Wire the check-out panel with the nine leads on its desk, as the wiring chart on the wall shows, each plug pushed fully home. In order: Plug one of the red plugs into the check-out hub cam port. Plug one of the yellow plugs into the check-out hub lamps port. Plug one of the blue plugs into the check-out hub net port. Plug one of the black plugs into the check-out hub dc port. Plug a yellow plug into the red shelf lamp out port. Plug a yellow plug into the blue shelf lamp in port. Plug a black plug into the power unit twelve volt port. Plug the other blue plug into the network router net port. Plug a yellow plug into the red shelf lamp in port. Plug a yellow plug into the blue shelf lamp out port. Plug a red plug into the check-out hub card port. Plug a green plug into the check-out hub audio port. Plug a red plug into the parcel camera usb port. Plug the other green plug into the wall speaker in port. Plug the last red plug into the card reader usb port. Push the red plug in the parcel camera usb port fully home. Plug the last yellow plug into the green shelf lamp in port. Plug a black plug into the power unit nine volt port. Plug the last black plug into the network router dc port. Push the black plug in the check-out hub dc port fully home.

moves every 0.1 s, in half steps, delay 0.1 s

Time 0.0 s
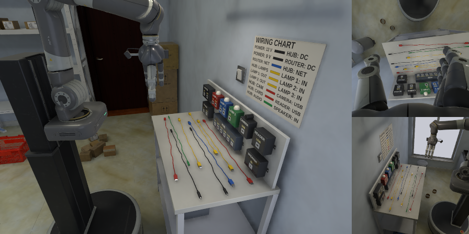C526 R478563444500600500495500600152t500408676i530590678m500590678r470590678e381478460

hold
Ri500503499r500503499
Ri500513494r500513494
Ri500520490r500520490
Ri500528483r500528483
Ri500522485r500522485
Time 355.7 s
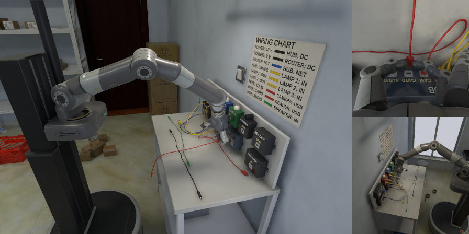C526 R564655486518598511474494596010t500481658i530621660m500514660r470626656e469539450

hold
hold
hold
R488500497
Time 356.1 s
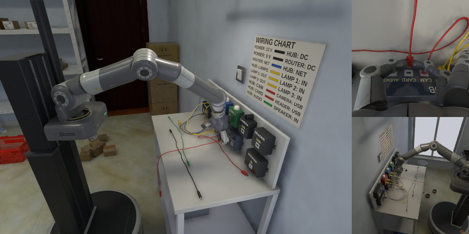C526 R564655487519598511473494596010t500481658i530621660m500514660r470626655e470540450

R473500493
R467498492
R469500492
R481500494
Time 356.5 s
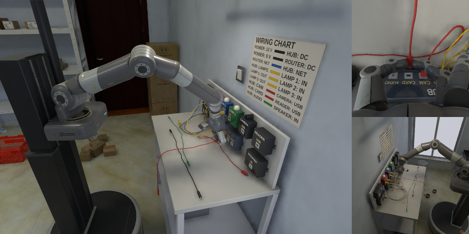C526 R560655486519598511474494596010t500481658i530621660m500514660r470626656e468536449

R492500499
hold
hold
hold
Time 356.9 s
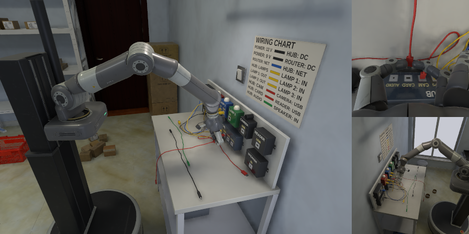C526 R557655485519598511474494596010t500481658i530621660m500514660r470626656e467534448

hold
hold
hold
hold
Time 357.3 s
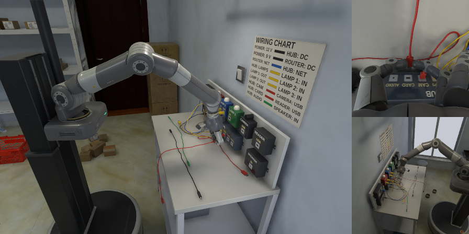C526 R557655485519598511474494596010t500481658i530621660m500514660r470626656e467534448

hold
hold
hold
hold
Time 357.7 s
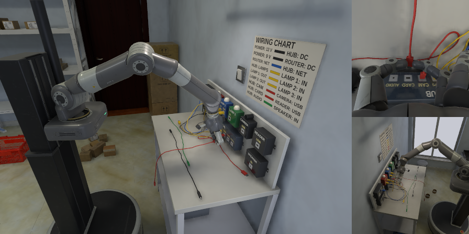C526 R557655485519598511474494596010t500481658i530621660m500514660r470626656e467534448

hold
hold
hold
hold
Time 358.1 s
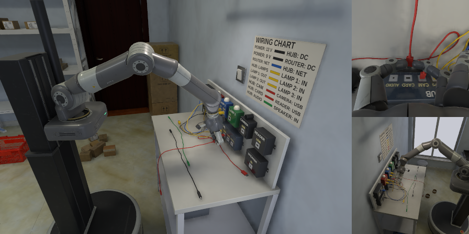C526 R557655485519598511474494596010t500481658i530621660m500514660r470626656e467534448

hold
hold
R496492497500504500500
R491484491500510500500
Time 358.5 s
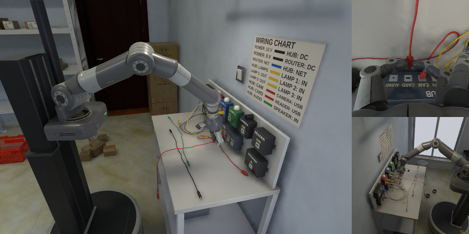C526 R557655485519598511474494596010t500481658i530621660m500514660r470626656e467534448

R484474486500518498500
R478466483498524498500
R474460481496528498500
R473460479496532497500
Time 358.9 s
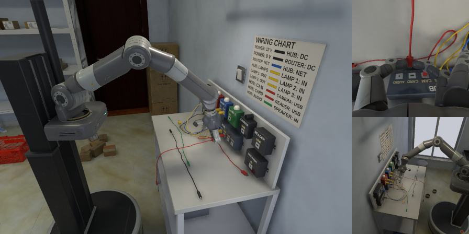C526 R554650482521597508486495599010t500481658i530621660m500514660r470626656e463526449

R479468478495534495500
R487480479495532495500
R496492482493532493500
R498498482493532491500
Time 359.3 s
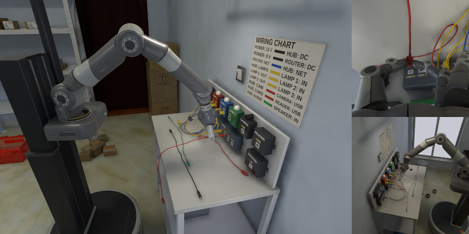C526 R549643477526597499511498599010t500481658i530621660m500514660r470626656e457516455

R500498484493532489500
R500500482493534491500
R502500484493534491500
R500500484491532489500
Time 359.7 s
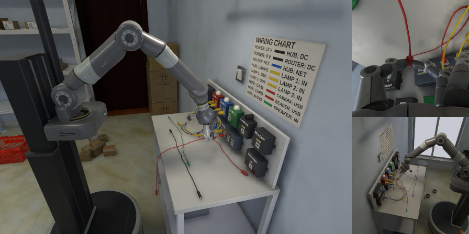C526 R549643473531594487535501594010t500481658i530621660m500514660r470626655e455513465

R500500482491532489500
R500500482493534491500
R500506482493534491500
R500514482495534491500
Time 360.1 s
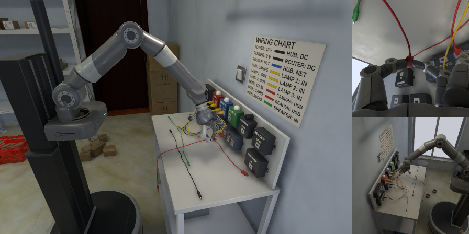C526 R549643469534591474557502582010t500481658i530621660m500514660r470627655e454514476

R498532480497534490500
R495550476499536492500i500505495
R493568475500536496500r500493507
R492582471498534500500r500489511
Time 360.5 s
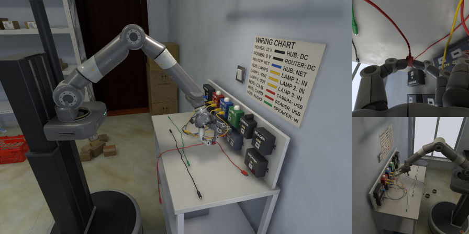C526 R549647466536587466575495566010t500481658i530622660m500514660r470634647e454518486

R490588471493526509500i500505495r500489512
R492590467488520520500r500489512
R512588482490506521500r500489512
R509536495
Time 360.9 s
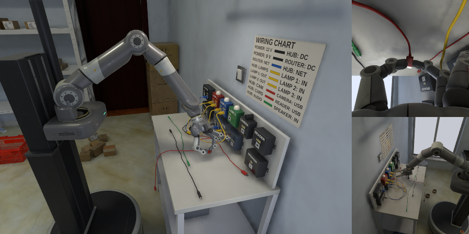C526 R546661462536586463583489554010t500481658i530622659m500514660r470629653e458527493

R499512504r500505495
Rr500505495
R500510504i500505495
hold
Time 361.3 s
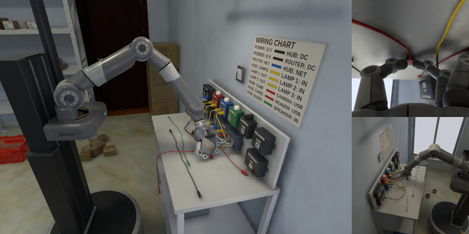C526 R547664461532586460585493553010t500482657i530623658m500515660r470623658e460531492

Rt500501500i500499501m500495497r500499500
Rt500494501m500508500r500502498
R500510502t500493501i500499501m500510500
Rt500493501m500511501r500505495
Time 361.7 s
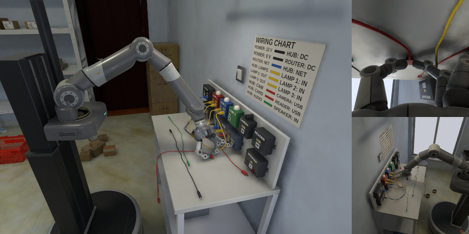C526 R548665462531586460585494552011t500480657i530623658m500515659r470621660e461531492

Rt500497500i500499500m500503501
Rm500499500r500505494
Rr500506494
Ri500497502r500507493
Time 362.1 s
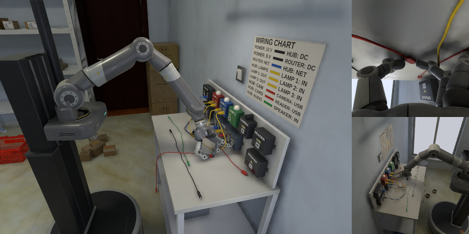C526 R548665462531586460585493552025t500475658i530623658m500523660r470621661e461531492

Rt500501500m500499500r500507492
Ri500503497r500506494
Rt500503499i500501499m500496498r500503497
Rt500504499i500496504m500494498r500498502
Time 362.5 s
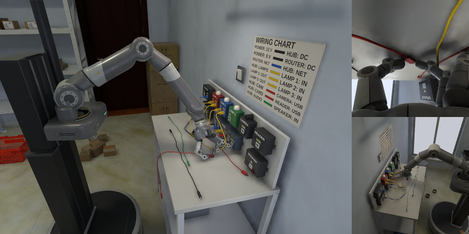C526 R548665462531586461585493552024t500475658i530622659m500522660r470621661e461531492

Rt500503499i500492506m500495498r500495504
Ri500491507r500494505
Ri500492507m500499500
R492506503t500501500i500492506r500498502
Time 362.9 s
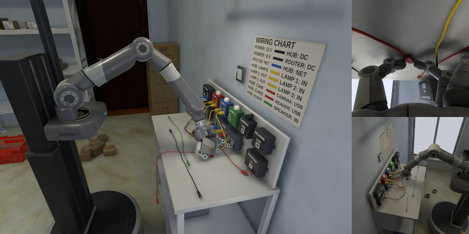C526 R548665462531586461585493552017t500478657i530622659m500518658r470616664e461531492

R488506514m500500501r500501499
R484506518i500494504r500503498
R484508518i500494505r500505496
R487510512i500496503r500506495
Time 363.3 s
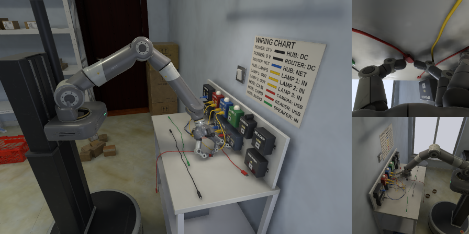C526 R547664464531586460586493551017t500478657i530620660m500518659r470614666e460531493

R491512507i500497502r500505496
Ri500498502
Rt500500501i500499501
Rm500500501r500501499
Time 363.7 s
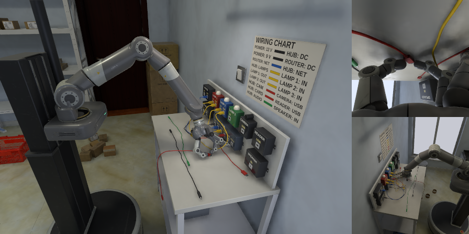C526 R546665465531586460586493551016t500479657i530622659m500518659r470621660e460531494

Ri500498501r500501499
Ri500498501
Ri500499501r500502498
R496502502r500503497
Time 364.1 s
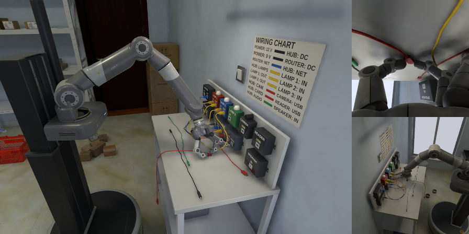C526 R546665465531586460586493551017t500478658i530623658m500519660r470620661e460531494

R496488502
R496472502t500501500e492478487
R496460502
R498454500t500498500i500502498m500503500r500503497
